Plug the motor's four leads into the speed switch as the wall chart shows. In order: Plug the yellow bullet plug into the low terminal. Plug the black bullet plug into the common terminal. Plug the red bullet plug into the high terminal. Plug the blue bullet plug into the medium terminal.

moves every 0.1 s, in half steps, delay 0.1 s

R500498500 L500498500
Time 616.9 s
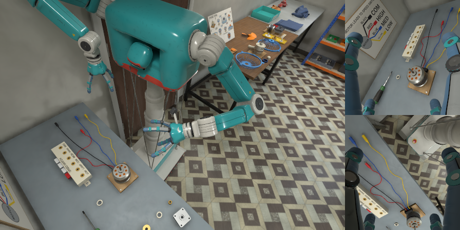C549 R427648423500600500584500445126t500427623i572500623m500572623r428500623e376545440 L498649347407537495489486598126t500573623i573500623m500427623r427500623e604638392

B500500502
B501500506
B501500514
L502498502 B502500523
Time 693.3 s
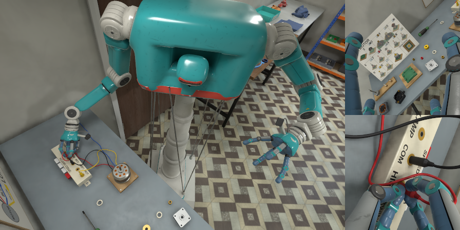C549 R391709354491570429423450461003t500496621i514500622m500512622r495500622e447641433 L589628317421537451443486581126t500573623i573500623m500427623r427500623e663614407

Rt500520485i468500476m500468475r531500473
Rt500522482i465500472m500465470r533500468
Rt500523481i464500470m500464468r535500466
Rt500521483i467500474m500467473r532500471
Rt500509494i484500492m500484491r515500490
R500496498t500499500i501500500m500501500r499500500
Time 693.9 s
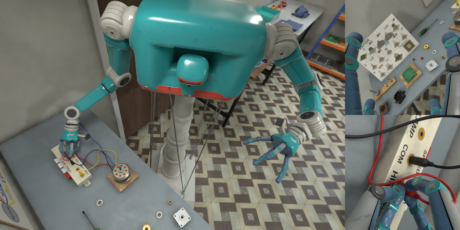C549 R391709354491570429423450461002t500496621i514500622m500511622r495500622e447641433 L589628317421537451443486581126t500573623i573500623m500427623r427500623e663614407

Rt500498500i502500500m500502500r498500500
Rt500497499i502500499m500502499r498500499
Rt500497499i503500499m500503499r497500499
R502496502t500488501i510500500m500510500r487500500
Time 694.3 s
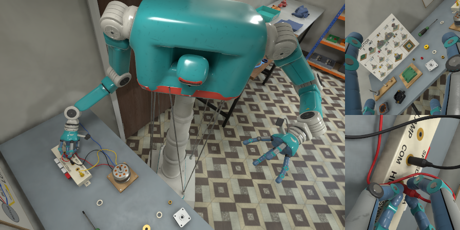C549 R391709354491570429423450461010t500492621i518500623m500515623r491500622e447641433 L589628317421537451443486581126t500573623i573500623m500427623r427500623e663614407

R502494502t500486502i513500500m500513500r486500501
R502494502i508500500m500508500r488500501
R501490506t500493501i501500500m500502500r492500501
R500486512t500494501i496500500r493500501
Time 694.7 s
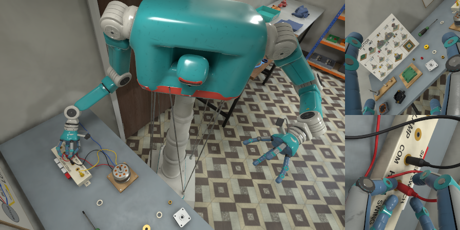C549 R391708354491569429423450461033t500479622i528500623m500525623r480500622e448641434 L589628317421537451443486581126t500573623i573500623m500427623r427500623e663614407

R501478520t500497501r497500501
R501472531t500499500
R497472538506496503500t500501500r501500500
R495474540515492505500e501488529
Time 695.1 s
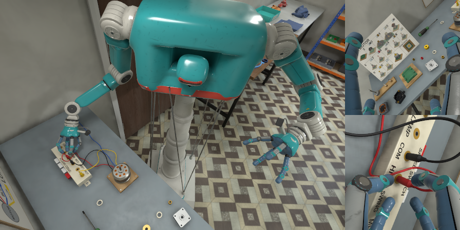C549 R391704358491570429423450461036t500475623i525500623m500524623r475500623e449639438 L589628317421537451443486581126t500573623i573500623m500427623r427500623e663614407

R493476539523486508500
R493478539527484509500
R493482541531482509500
R491484543533482510500
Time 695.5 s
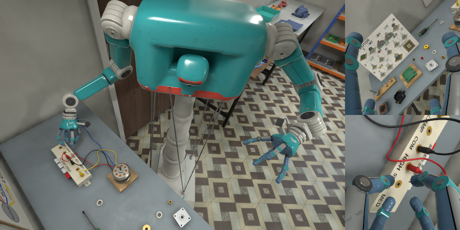C549 R390699367493579440429453447034t500476623i524500623m500524623r476500623e447636444 L589628317421537451443486581126t500573623i573500623m500427623r427500623e663614407

R491486543531482509500
R491486541531482509500
R491490541531482509500
R491492541531482511500
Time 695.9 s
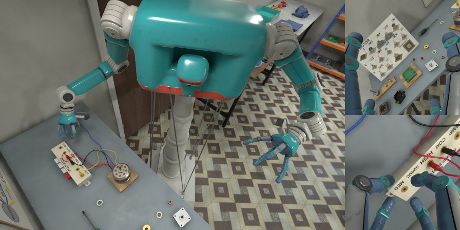C549 R388697377493591459441463428034t500476623i524500623m500524623r476500623e442632450 L589628317421537451443486581126t500573623i573500623m500427623r427500623e663614407

R491494543533480510500
R489494543533480510500
R489496543531482509500
R490498545531482509500
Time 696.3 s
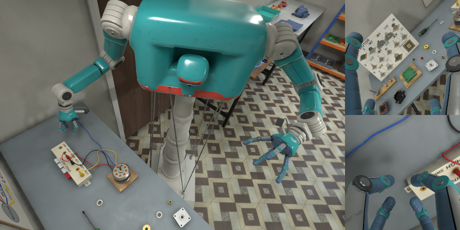C549 R386696387490598481455478413034t500476623i524500623m500524623r476500623e436629453 L589628317421537451443486581126t500573623i573500623m500427623r427500623e663614407

R491498543531482509500e485490505
R489500541533482510500
R489504541532482512500
R489506543531482511500
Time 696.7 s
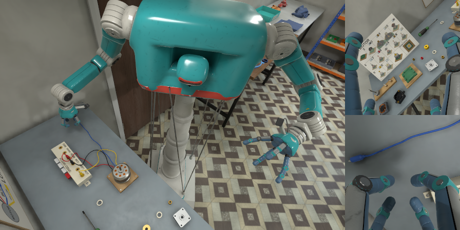C549 R383697398482598505470499405034t500476623i524500623m500524623r476500623e431625454 L589628317421537451443486581126t500573623i573500623m500427623r427500623e663614407

R491508543531482509500
R491510543533482510500
R491514539533482510500
R490518533531482509500
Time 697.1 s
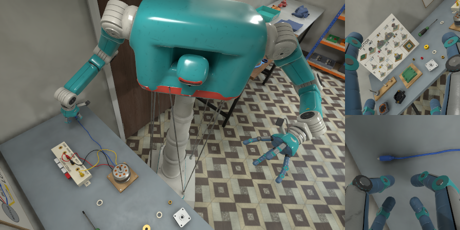C549 R381699406473594522481517403034t500476623i524500623m500524623r476500623e428624454 L589628317421537451443486581126t500573623i573500623m500427623r427500623e663614407

R494520523527484509500
R498516512521488508500
R499508504513492504500
R500502500
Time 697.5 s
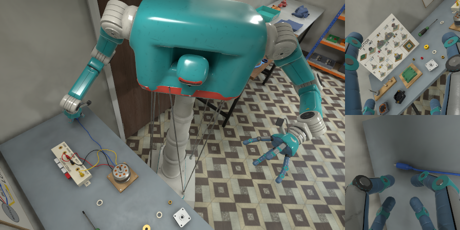C549 R379703412464586536490535407034t500476623i524500623m500524623r476500623e426625452 L589628317421537451443486581126t500573623i573500623m500427623r427500623e663614407

hold
hold
R494504511502502502500
R488508522505502505500
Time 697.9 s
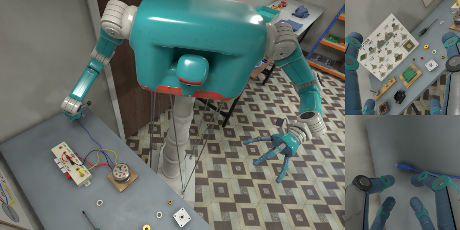C549 R379703412463585538491538408034t500476623i524500623m500524623r476500623e426625451 L589628317421537451443486581126t500573623i573500623m500427623r427500623e663614407

R485514526509502508500
R485520526510502510500
R490526523510502510500
R493530517510502510500
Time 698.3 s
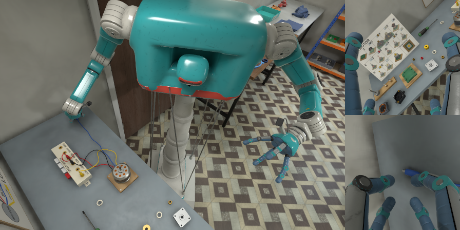C549 R376708418458579544487543411034t500476623i524500623m500524623r476500623e426626449 L589628317421537451443486581126t500573623i573500623m500427623r427500623e663614407

R494534511509502508500
R497532506507500505500
R500524502
R502514500t500504500i497500500m500497500r504500500
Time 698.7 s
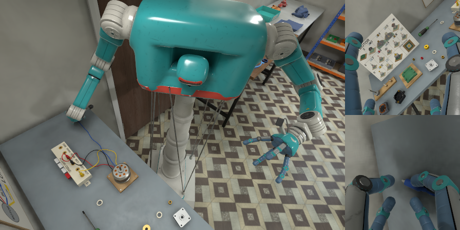C549 R374715420455574549484547413034t500476623i524500623m500524623r476500623e427630443 L589628317421537451443486581126t500573623i573500623m500427623r427500623e663614407

R500508500t500505500m500496500r505500500
R500506500t500505500i496500500m500496500r505500500
R500506502500502500500t500505500i496500501m500496501r505500500
Rt500505500i497500501m500497501r505500500
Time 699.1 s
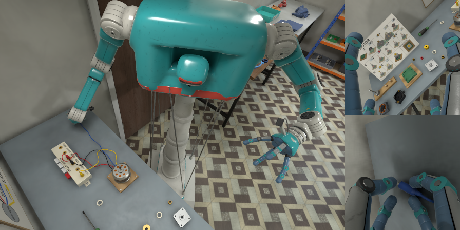C549 R374716420454574549484547413025t500481623i521500622m500520622r480500623e427630442 L589628317421537451443486581126t500573623i573500623m500427623r427500623e663614407

Rt500505500i497500501m500497501r505500500
R500502502t500505500i497500501m500496501r505500500
Rt500505500i502500501m500502501r506500500
Rt500505500m500502500r506500500
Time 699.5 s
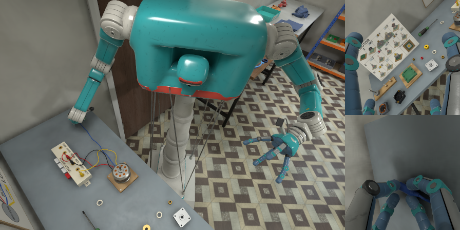C549 R374717420455574549483547413014t500488623i516500623m500515623r486500623e427631442 L589628317421537451443486581126t500573623i573500623m500427623r427500623e663614407

Rt500505500r506500500
Rt500505499r506500499
Rt500505500r506500500
Rt500503498i496500499m500496499r506500497
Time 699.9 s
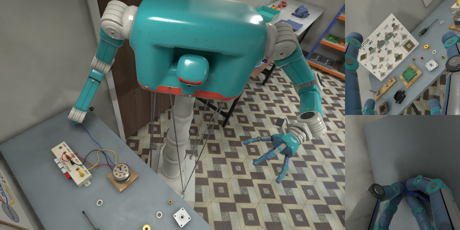C549 R374717420455574549483547414009t500493623i516500623m500516622r492500624e427631442 L589628317421537451443486581126t500573623i573500623m500427623r427500623e663614407

Rt500508495i489500495m500489495r513500492
Rt500519485i473500482m500473482r528500476
Rt500527475i463500467m500463467r537500460
Rt500527476i463500467m500464467r537500459
Rt500523481i466500472m500466471r535500464
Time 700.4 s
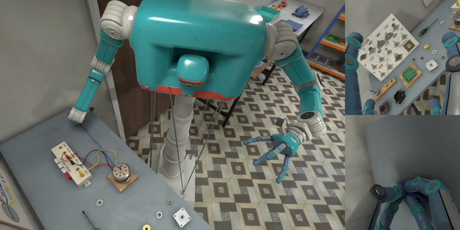C549 R374717420455574549483547414002t500497620i513500621m500512621r494500622e427631442 L589628317421537451443486581126t500573623i573500623m500427623r427500623e663614407

R502492498t500523480i466500470m500466469r536500462
R505482495498500500500t500524479i465500468m500464467r537500460
R506470489492504499500t500522481i467500471m500466470r535500464
R509462483484508497500t500517487i473500480m500472479r530500474
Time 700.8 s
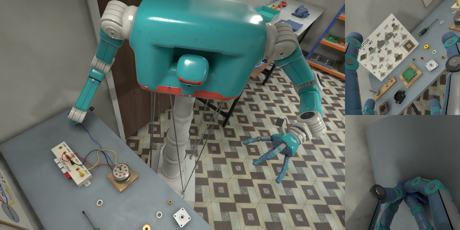C549 R375716419455575549483547413001t500498620i513500621m500513621r494500622e427630443 L589628317421537451443486581126t500573623i573500623m500427623r427500623e663614407

R508458479475512494500i473500481m500473480r529500475
R508460479469516493500
R506464475467518492500
R505466470465518492500
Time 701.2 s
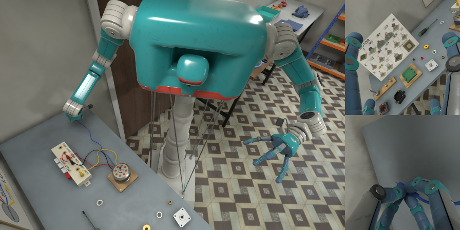C549 R377708415462584539477532408002t500498620i513500621m500513621r494500622e428627450 L589628317421537451443486581126t500573623i573500623m500427623r427500623e663614407

R504468466465518492500
R504472466467518490500
R502476464467516490500
R500478464467516492500
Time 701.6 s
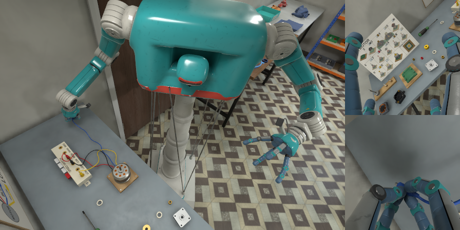C549 R378701407472594521466511407002t500498620i513500621m500513621r494500622e431625454 L589628317421537451443486581126t500573623i573500623m500427623r427500623e663614407

R501482462467516492500
R499484459467516492500
R497486459467518492500
R497490459467518492500
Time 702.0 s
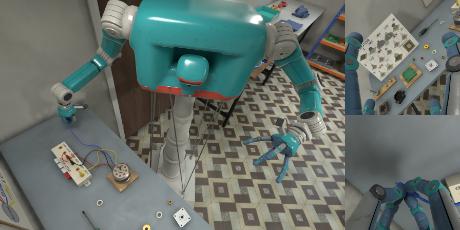C549 R379697397480598497454488412002t500498620i513500621m500513621r494500622e434627454 L589628317421537451443486581126t500573623i573500623m500427623r427500623e663614407

R497494457465518492500
R495498457465516492500
R495500459465516490500
R493502458467518490500
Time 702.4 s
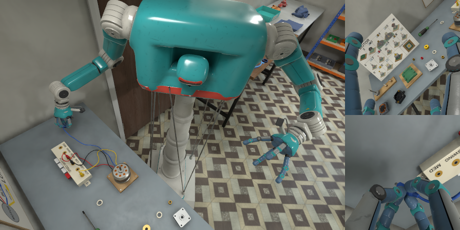C549 R378696387485595474441470425002t500498620i513500621m500513621r494500622e436629451 L589628317421537451443486581126t500573623i573500623m500427623r427500623e663614407

R493504458467518492500
R495508459467516492500
R495510459467516492500
R493512460467518492500
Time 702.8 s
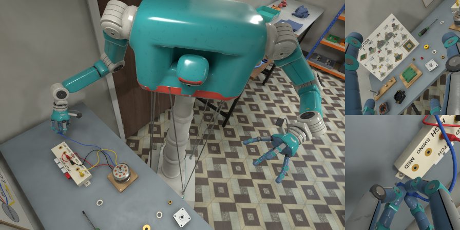C549 R377697379487588455432459439002t500498620i513500621m500513621r494500622e438632448 L589628317421537451443486581126t500573623i573500623m500427623r427500623e663614407

R492514462467518492500
R494516466467516492500
R496514475471514493500
R498508486479512494500
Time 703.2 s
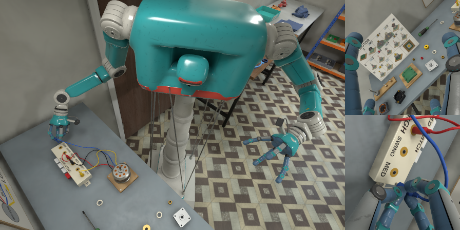C549 R375701370485574434421451462002t500498620i513500621m500513621r494500622e441636441 L589628317421537451443486581126t500573623i573500623m500427623r427500623e663614407

R499504494488506498500
hold
hold
hold
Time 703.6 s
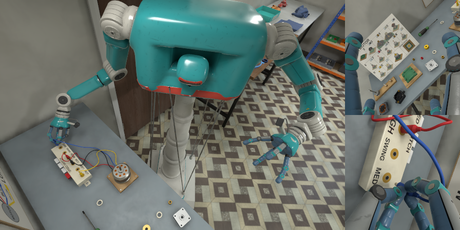C549 R374702368484569430419450469002t500498620i513500621m500513621r494500622e442637440 L589628317421537451443486581126t500573623i573500623m500427623r427500623e663614407

R504504501
R508510501
R508514499502500500500
R506514501
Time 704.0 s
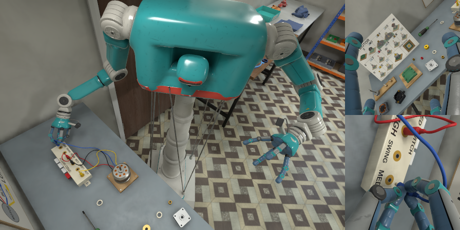C549 R375703368484569430419450469002t500498620i513500621m500513621r494500622e442637439 L589628317421537451443486581126t500573623i573500623m500427623r427500623e663614407

R504510501
R502508500
R498506500502500500500
R496504497
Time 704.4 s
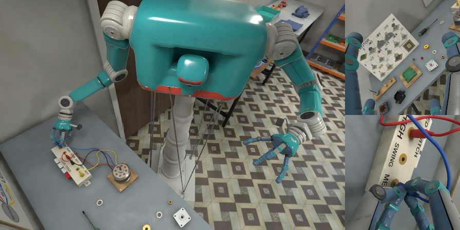C549 R376706368483570431419450469002t500498620i513500621m500513621r494500622e442638438 L589628317421537451443486581126t500573623i573500623m500427623r427500623e663614407

R498506498500500500500
R500508500
R500510500t500519485i470500477m500469476r532500470
R500510500t500522482i467500473m500467471r535500465
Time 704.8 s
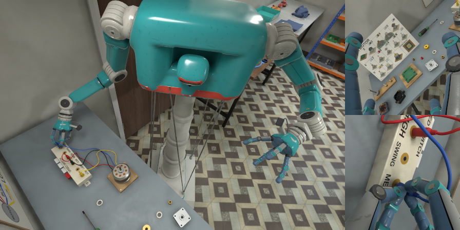C549 R376707368483570430420449469002t500498620i513500621m500513621r494500622e442638437 L589628317421537451443486581126t500573623i573500623m500427623r427500623e663614407

Rt500524479i465500468m500464467r537500460
R502508500
hold
hold
